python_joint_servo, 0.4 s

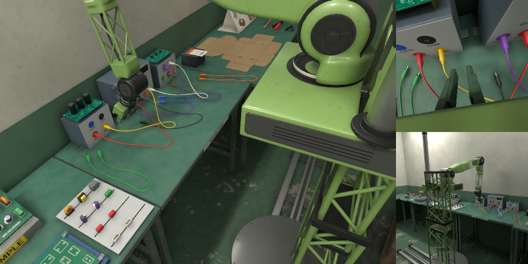R joints 0 73 118 -2 -41 -1, 814 11 72, 50 2 -86, 6 -100 1, 20. Torso joints 979. Base. Camera 36 645 790, 39 -65 -65, -88 -48 -5
arm.servo_j([-0.008, 1.267, 2.060, -0.027, -0.713, -0.026])
arm.gripper.move(0.020)
torso.move(0.979)
base.move(0.000, 0.000, 0.000)

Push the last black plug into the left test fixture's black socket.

arm.servo_j([0.139, 1.268, 2.164, -0.202, -0.803, -0.115])
arm.gripper.move(0.022)
